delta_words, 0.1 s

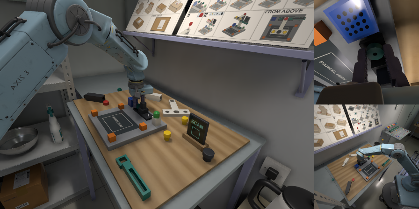R -84 328 649, -1 100 0, 92 1 40, 25. Camera 392, 2 44 90, 100 -5 0

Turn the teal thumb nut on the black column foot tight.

R left 2 away 2 cw 7 tipright 1 close 9
